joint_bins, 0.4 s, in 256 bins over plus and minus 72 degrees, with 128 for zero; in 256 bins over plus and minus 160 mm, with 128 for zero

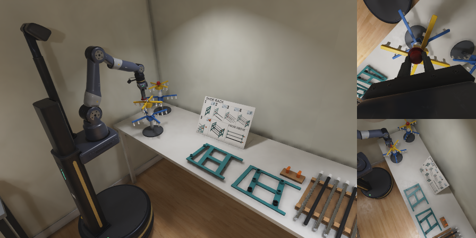R joints 4 27 88 0 65 -156, 493 -27 330, 1 0 -100, 47 88 1, 31. Torso joints 567. Base. Camera -517 -1253 960, 66 58 -48, 62 -78 -10

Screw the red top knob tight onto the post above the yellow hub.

130 134 120 128 131 126 1 128 128 128 128
